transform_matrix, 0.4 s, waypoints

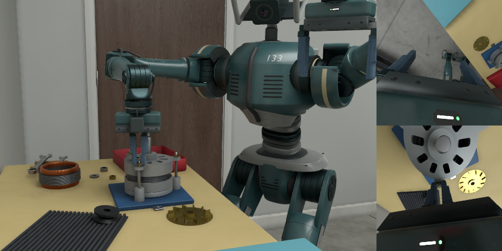R 489 -120 122, 0 1 -100, -66 75 0, 12. L 455 353 356, 0 0 -100, 0 -100 0, 110. Base. Camera 1206 612 381, -77 -61 -17, -62 78 1
right matrix: -0.751 -0.660 -0.001 0.489 -0.660 0.751 0.005 -0.120 -0.003 0.004 -1.000 0.122; gripper: 0.012
left matrix: 1.000 0.001 0.000 0.455 0.001 -1.000 -0.001 0.353 0.000 0.001 -1.000 0.356; gripper: 0.110
base: 0.000 0.000 0.000

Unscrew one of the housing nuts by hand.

right matrix: -0.724 -0.690 0.007 0.490 -0.690 0.724 -0.001 -0.120 -0.004 -0.006 -1.000 0.122; gripper: 0.000
left matrix: 1.000 0.001 0.000 0.455 0.001 -1.000 0.000 0.352 0.000 0.000 -1.000 0.356
